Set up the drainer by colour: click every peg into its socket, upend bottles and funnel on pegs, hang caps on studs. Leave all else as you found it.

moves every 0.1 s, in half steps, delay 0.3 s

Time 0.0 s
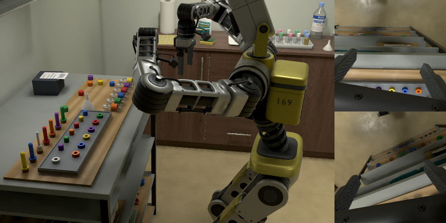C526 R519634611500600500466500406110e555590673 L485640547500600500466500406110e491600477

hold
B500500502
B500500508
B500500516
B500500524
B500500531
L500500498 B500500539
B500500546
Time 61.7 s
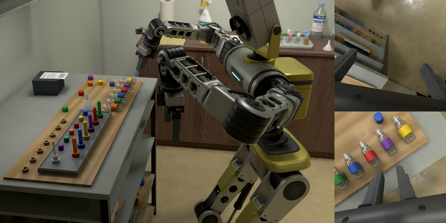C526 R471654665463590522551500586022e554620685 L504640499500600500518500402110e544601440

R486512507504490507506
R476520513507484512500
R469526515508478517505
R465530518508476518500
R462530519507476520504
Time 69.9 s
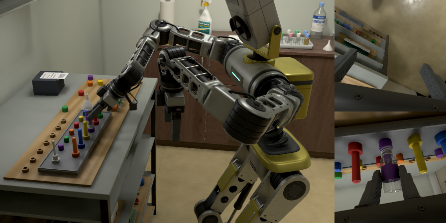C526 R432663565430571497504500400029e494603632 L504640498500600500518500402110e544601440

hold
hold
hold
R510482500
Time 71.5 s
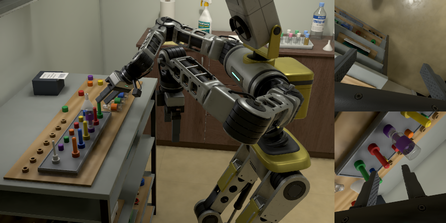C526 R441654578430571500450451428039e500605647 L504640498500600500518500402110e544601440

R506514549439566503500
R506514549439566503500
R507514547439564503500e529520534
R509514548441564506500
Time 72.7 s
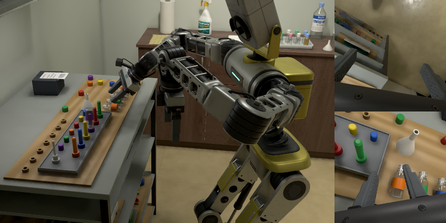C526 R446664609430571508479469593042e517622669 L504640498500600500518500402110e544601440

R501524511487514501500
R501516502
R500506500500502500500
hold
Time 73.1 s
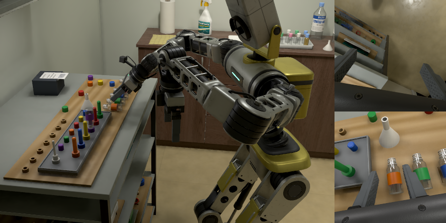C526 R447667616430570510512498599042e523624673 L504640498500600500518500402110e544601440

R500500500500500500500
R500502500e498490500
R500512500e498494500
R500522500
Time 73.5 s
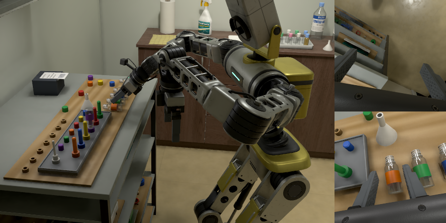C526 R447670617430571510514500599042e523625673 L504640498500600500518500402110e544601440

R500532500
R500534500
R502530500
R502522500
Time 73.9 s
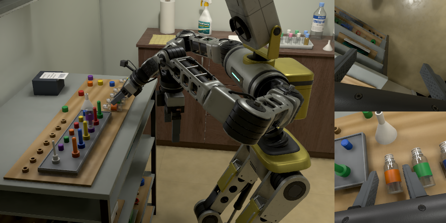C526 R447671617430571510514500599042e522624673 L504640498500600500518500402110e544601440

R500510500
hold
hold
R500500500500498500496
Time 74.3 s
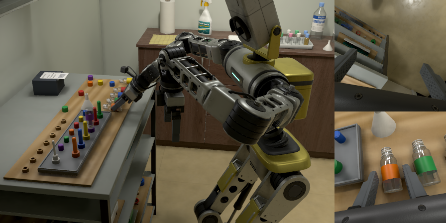C526 R447678617430571510514500599042e522626672 L504640498500600500518500402110e544601440

hold
R500500500500500500496
hold
R500500500500500500496
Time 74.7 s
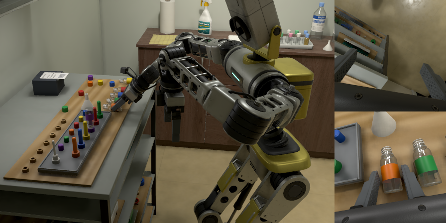C526 R447679617430571509513500599038e522626672 L504640498500600500518500402110e544601440

hold
R500500500500500500496
hold
R500498500
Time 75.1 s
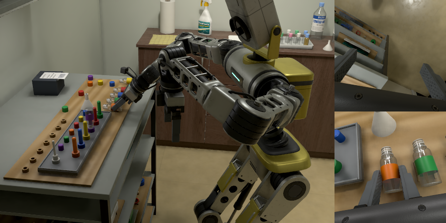C526 R447679617430571510513500599030e522626672 L504640498500600500518500402110e544601440

R500482500500500500506
R500460500
R500434500
R500416500
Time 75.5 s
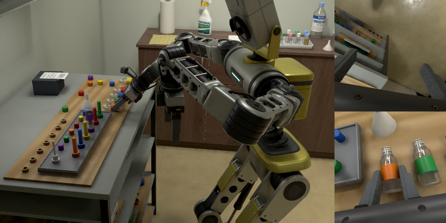C526 R447678617430571510513500599029e522626672 L504640498500600500518500402110e544601440

R500406500
R499404498502498499500
R495406486509490498500
R491414469521478497500e470466478
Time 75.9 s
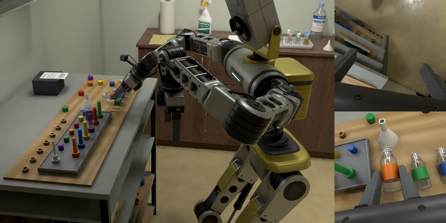C526 R447663617430571509513500599029e523623673 L504640498500600500518500402110e544601440

R487440445538460495500
R484468426551446494500
R482488415555438493500
R480496415557436494500
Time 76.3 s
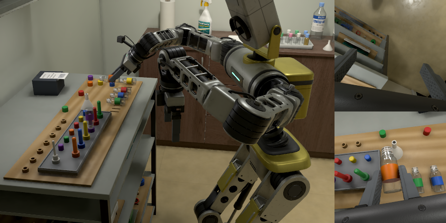C526 R446644612430571509501489599029e520617671 L504640499500600500518500402110e544601440

R481500413559436494500
R481502413559436496500
R481500413559434496500
R480500415559434496500e466470432
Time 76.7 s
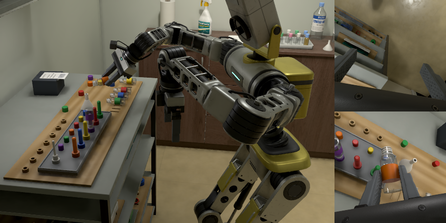C526 R442641594430571507458452577029e507613659 L504640498500600500518500402110e544600440

R480500415559434496500e469468426
R480500415559436496500e473472425
R483500413559436496500
R483500413558434498500
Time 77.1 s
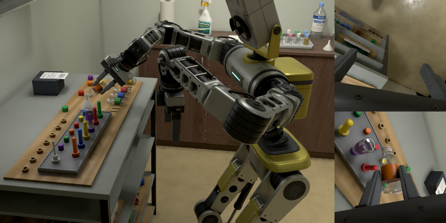C526 R438642575430571504431431522029e498607644 L504640498500600500518500402110e544600440

R481500413558434498500
R480500415560434501500
R482502415560434501500
R482500415560436501500
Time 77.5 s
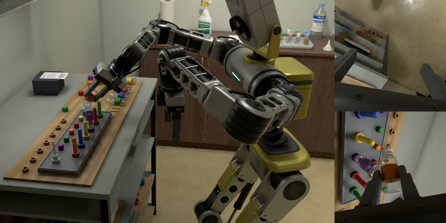C526 R434642557430571501435437458029e493602627 L504640498500600500518500402110e544600440

R482498415558436500500
R481500419555438502500
R484504432547448502500
R489508446537460501500
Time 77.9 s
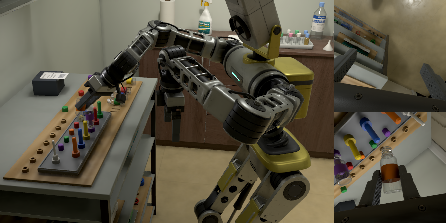C526 R430642538430571500467467411029e492599609 L504640498500600500518500402110e544600440

R494516467522474501500
R497522487510488500500
R499516498
hold
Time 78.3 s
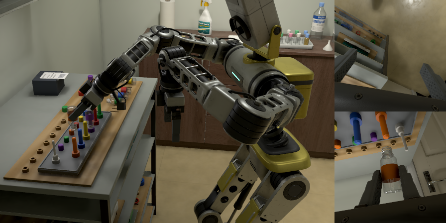C526 R427643525430571498499495400029e494599593 L504640498500600500518500402110e544600440

hold
hold
R502510500
R502520500
R502526500
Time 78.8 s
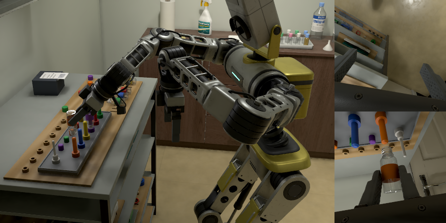C526 R426646523430571497504500400029e494601591 L504640498500600500518500402110e544601440

R500526500
R500536500
R500546498
R500546498
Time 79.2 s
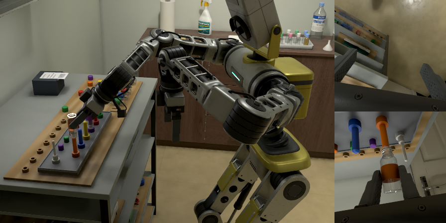C526 R427649523430571497504500400029e493603591 L504640498500600500518500402110e544601440

R500540500
R500530500
R500520500
R500510500
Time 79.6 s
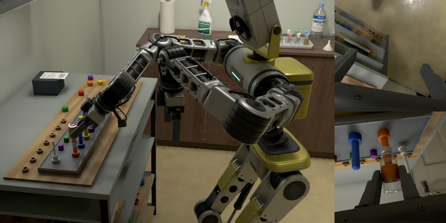C526 R427657523430571497504500400029e493607590 L504640498500600500518500402110e544601440

hold
hold
R500500500500500500510
hold
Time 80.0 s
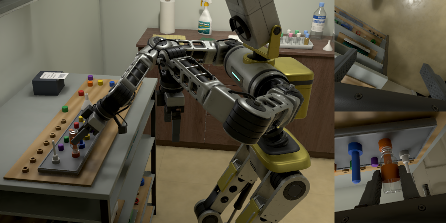C526 R427663523430571497504500400029e493609590 L504640498500600500518500402110e544601440

hold
hold
hold
hold
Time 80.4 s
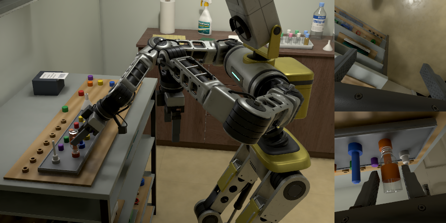C526 R427663523430571497504500400039e493609590 L504640498500600500518500402110e544601440

hold
hold
hold
R510482500
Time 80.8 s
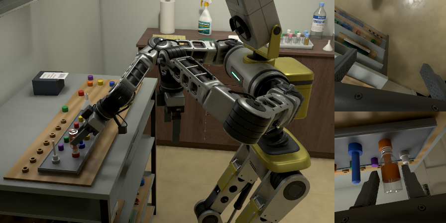C526 R427663523430571497504500400039e493609590 L504640498500600500518500402110e544601440

R522462501
R536438503
R545428509496504499500
R547436528484516498500
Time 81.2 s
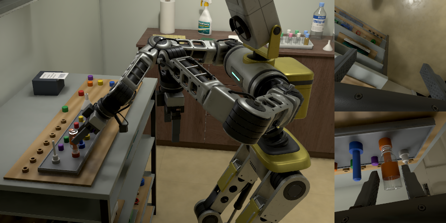C526 R428660523430571497504500400039e493608591 L504640498500600500518500402110e544601440

R539456551471532499500
R526486579457550499500
R515512597445562498500
R511524604438566499500
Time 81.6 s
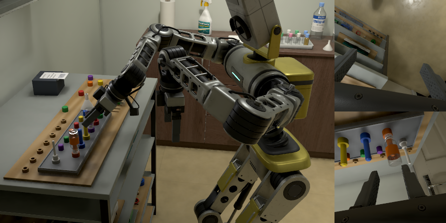C526 R437647527430571497496492400039e493599597 L504640498500600500518501402110e544601440

R509528603438568499500
R509528603438568499500
R509526603438568501500
R511526604438568501500
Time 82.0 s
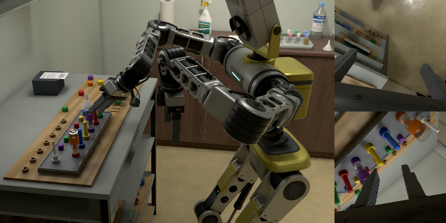C526 R441648545430571499460459418039e492600616 L504640498500600500518501402110e544601440

R511526604438568501500
R509528603440568501500
R509528603439568503500
R509526603439568505500
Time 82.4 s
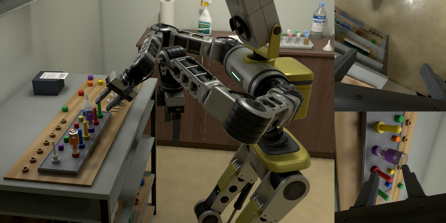C526 R443653567430571502431433473039e495608637 L504640498500600500518501402110e544601440

R509526603439568505500
R510526601439568505500e566522572
R510526601439566505503e572512568
R510524601439566505500
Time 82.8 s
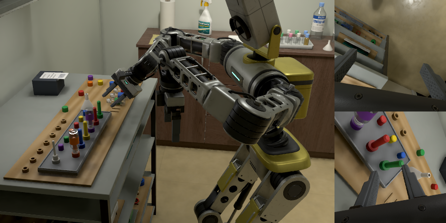C526 R445660593429571505439436547039e505617656 L504640498500600500518501402110e544601440

R510524601441566506500
R508522591445560507500
R507520578453550507500
R506514557466538504500
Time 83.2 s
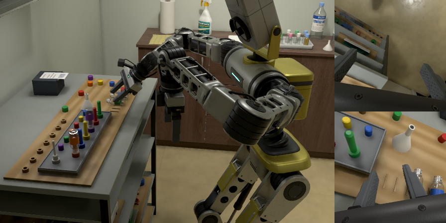C526 R447665615430571508477467592042e520621671 L504640498500600501518501402110e544601440

R503510536479524503500
R500506516489512501500
R500502506
hold
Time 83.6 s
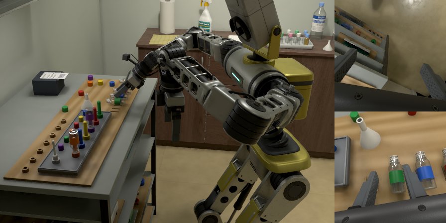C526 R449669630430571509511497599042e533622679 L504640498500600500518500402110e544601440

hold
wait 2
R500512500
R500524500
R500534500
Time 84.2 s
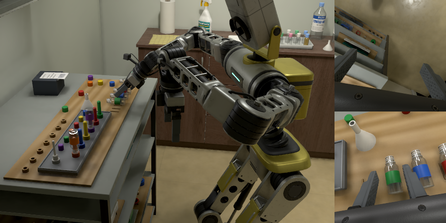C526 R449669631430571509514500599042e535622680 L504640498500600500518500402110e544601440

R502536499
R502530500
R500522500
hold
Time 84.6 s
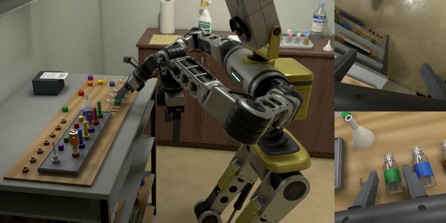C526 R449674631430571509514500599042e534623679 L504640498500600500518500402110e544601440

hold
hold
R500500500502498500496
hold
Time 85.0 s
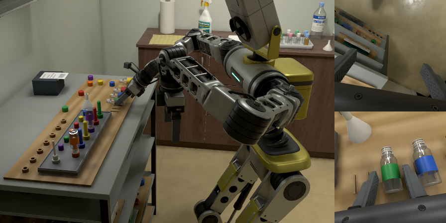C526 R449679631430571509514500599042e534624679 L504640498500600500518500402110e544601440

R500502500500500500496
hold
R500500500500500500496
hold
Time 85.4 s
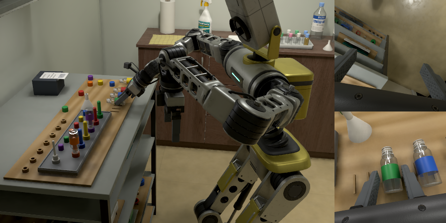C526 R449679631430570509513500599035e534624679 L504640498500600500518500402110e544601440

R500500500500500500496
hold
hold
hold
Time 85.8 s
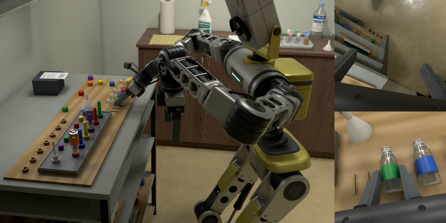C526 R449679631430570509513500599030e534624679 L504640498500600500518500402110e544601440

R500488500500500500496
R500468500
R498454493511488499500
R494448484528470495500
R490454473545452493500
R488464466555440493500e474488489
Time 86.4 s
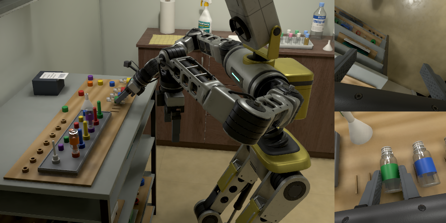C526 R449677631430571509513500599029e534623679 L504640498500600500518500402110e544601440

R489472462559434494500e469486484
R487472462561432495500
R487474462564432493500
R487472462564432493500
